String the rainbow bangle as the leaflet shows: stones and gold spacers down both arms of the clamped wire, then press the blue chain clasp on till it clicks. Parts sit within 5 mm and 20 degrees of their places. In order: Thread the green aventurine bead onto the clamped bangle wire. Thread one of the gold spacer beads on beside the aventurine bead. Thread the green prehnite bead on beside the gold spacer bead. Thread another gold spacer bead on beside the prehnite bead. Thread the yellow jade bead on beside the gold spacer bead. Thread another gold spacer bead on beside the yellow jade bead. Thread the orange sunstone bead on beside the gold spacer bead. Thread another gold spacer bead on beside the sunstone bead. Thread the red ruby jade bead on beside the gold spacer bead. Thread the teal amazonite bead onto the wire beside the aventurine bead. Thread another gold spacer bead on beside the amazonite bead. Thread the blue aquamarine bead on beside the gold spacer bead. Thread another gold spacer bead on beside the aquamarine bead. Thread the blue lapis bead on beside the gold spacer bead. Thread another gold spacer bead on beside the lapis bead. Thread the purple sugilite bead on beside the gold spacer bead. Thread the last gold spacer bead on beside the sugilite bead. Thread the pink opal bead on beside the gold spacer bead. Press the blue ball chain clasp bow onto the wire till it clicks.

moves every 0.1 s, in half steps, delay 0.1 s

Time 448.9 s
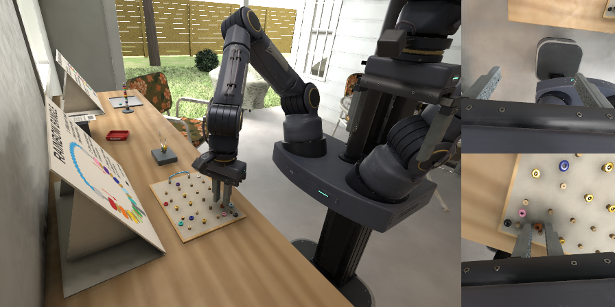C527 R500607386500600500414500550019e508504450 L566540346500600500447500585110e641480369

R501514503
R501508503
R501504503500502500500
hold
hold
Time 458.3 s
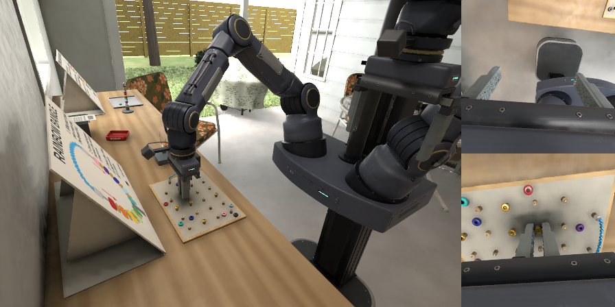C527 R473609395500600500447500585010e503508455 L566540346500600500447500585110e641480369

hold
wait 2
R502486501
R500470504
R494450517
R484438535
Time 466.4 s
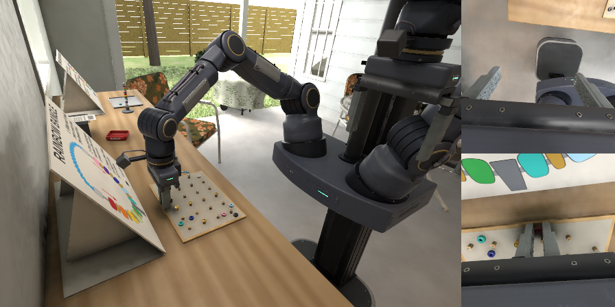C527 R462611386500600500447500585012e499518447 L566540346500600500447500585110e641480369

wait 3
R501482503
R500464504
R498448516
R493438534
R488440560
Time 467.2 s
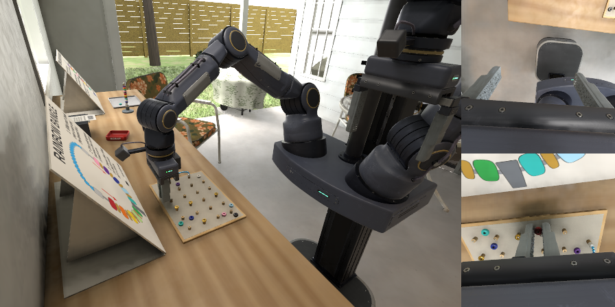C527 R461602389500600500447500585012e501512451 L566540346500600500447500585110e641480369

R485446578
R483456588
R482464592
R481470593
R481472593
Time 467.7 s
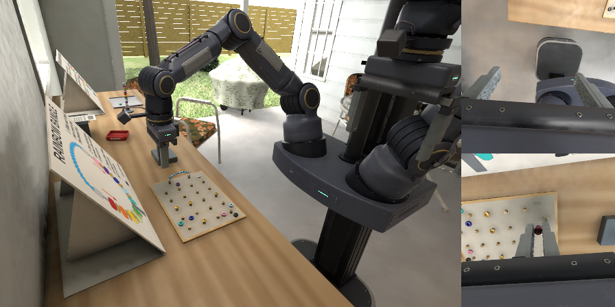C527 R457591408500600500447500585012e503503465 L566540346500600500447500585110e641480369

R480476595e510484562
R480482595
R482488590
R483490583
R487496566
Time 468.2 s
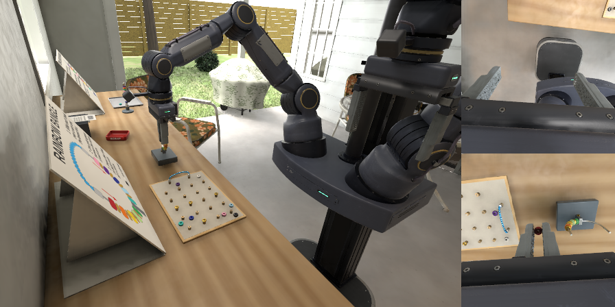C527 R451585436500600500447500585012e508498484 L566540346500600500447500585110e641480369

R491502550
R496506533
R498508516
hold
R501502503
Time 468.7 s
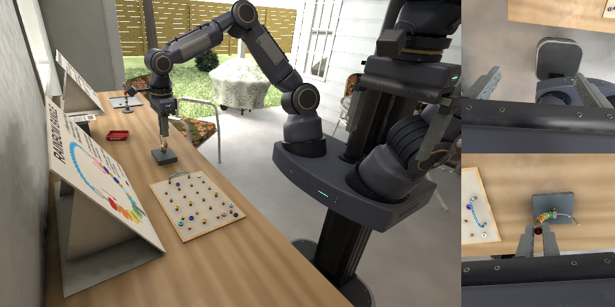C527 R449586446500600500447500585012e509497487 L566540346500600500447500585110e641480369

hold
hold
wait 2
R503498499
hold
hold
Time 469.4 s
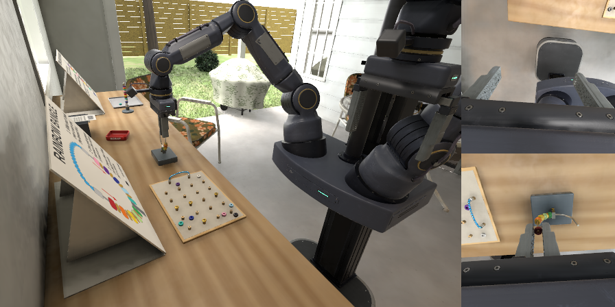C527 R449587446500600500447500585012e509497487 L566540346500600500447500585110e641480369

hold
R502502501
R502506501
R502508501
R502510501
R502512501
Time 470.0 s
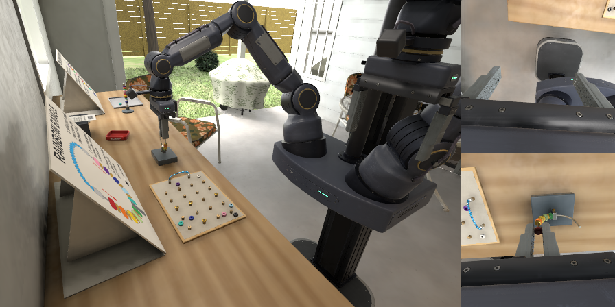C527 R449588446500600500447500585012e508498487 L566540346500600500447500585110e641480369

R502512501
R502506501
hold
hold
R502498501500500500510
R502498501500500500507
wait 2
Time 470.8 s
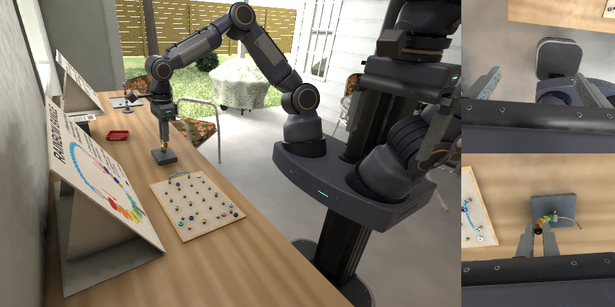C527 R449591446500600500447500585012e508499486 L566540346500600500447500585110e641480369

hold
hold
R502496501
R502482501
R502468494
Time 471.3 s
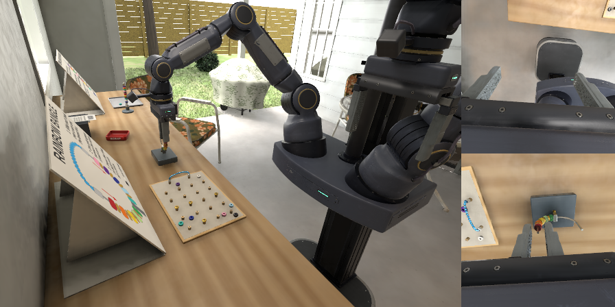C527 R449589446500600500447500585019e508498487 L566540346500600500447500585110e641480369

R513472466
R525486435500498500500
R532498412
R535502400500498500500
R535504398500498500500
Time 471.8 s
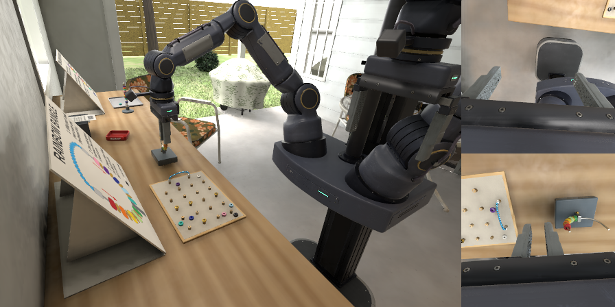C527 R455586428500600500446500584019e508498478 L566540346500600500447500585110e641480369

R536506396
R538510397500498500500e486520441
R538514397
R536516396498498499500
R535518400497498501500
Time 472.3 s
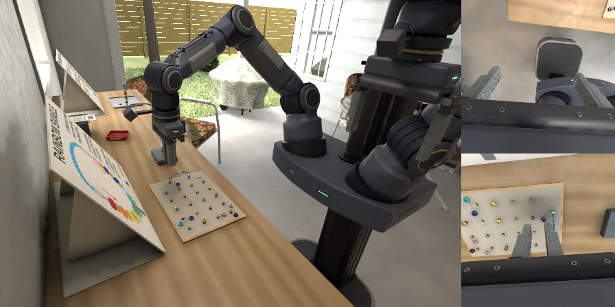C527 R463589401500600501445500583019e505502464 L566540346500600500447500585110e641480369

R536522402499498502500
R535526404500498500500
R530532411498498499500
R528538423
R522540442499498502500
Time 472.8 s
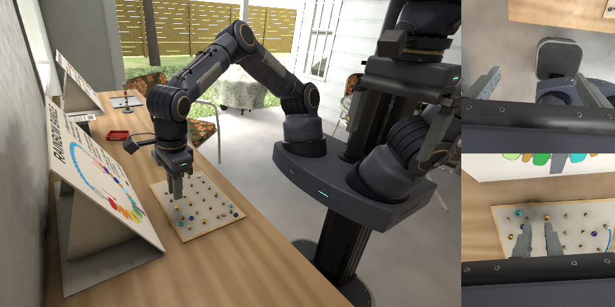C527 R473598373500600500443500582019e505514440 L566540346500600500447500585110e641480369

R514536463
R506528483
R502518494
R500508500
hold
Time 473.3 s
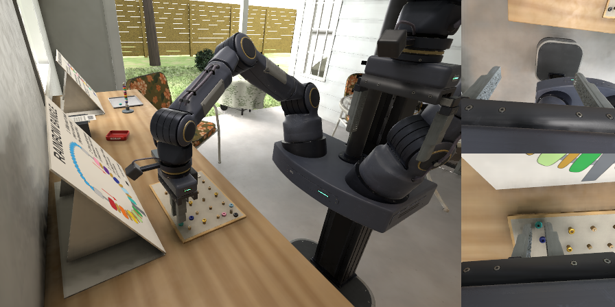C527 R475605367500600500443500582019e505519434 L566540346500600500447500585110e641480369

hold
hold
hold
R500498504
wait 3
R501510503
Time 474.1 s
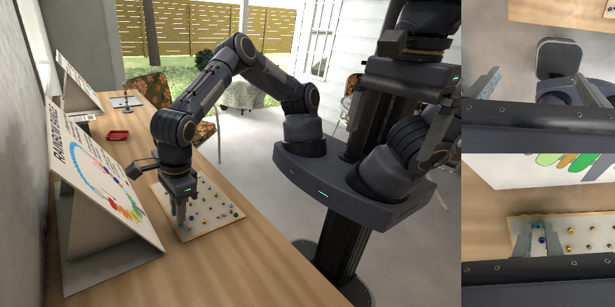C527 R474605368500600500443500582019e505518435 L566540346500600500447500585110e641480369

R503522503
R501522503
R501518503
R501514503
R501508503
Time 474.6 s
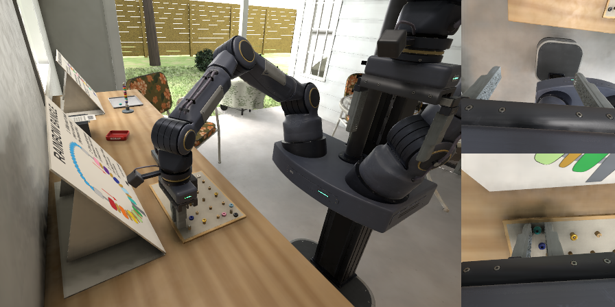C527 R475610368500600500443500582019e504521434 L566540346500600500447500585110e641480369

hold
R502500501
R502498501500500500481
hold
hold
hold
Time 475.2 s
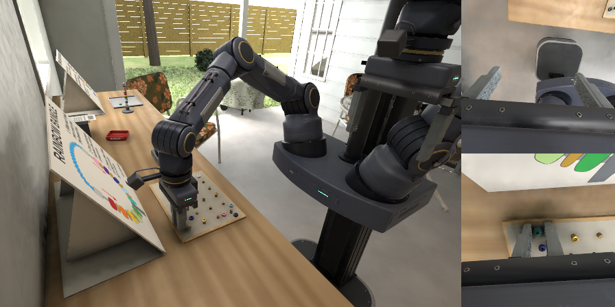C527 R475611368500600500443499582012e504521434 L566540346500600500447500585110e641480369

hold
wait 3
R501482503
R500464506
R494450521e496478526
R487446540
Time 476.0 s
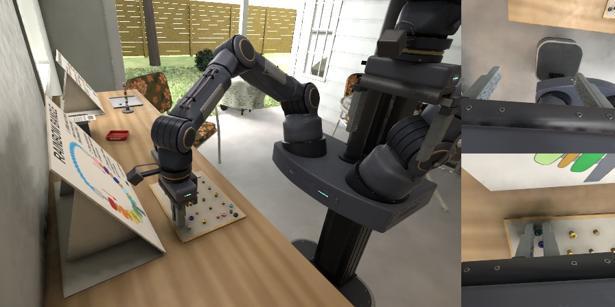C527 R474606369500600500443500582012e505518437 L566540346500600500447500585110e641480369

R475448563
R470456583501502498500
R468464593
R466468594500502500500
R466474594
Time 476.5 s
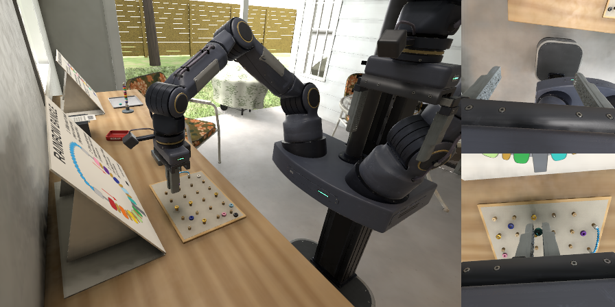C527 R467594388500600500443500582012e504507454 L566540346500600500447500585110e641480369

R466478592
R466480592500502500500
R465480596
R466482594
R465484596501502498500
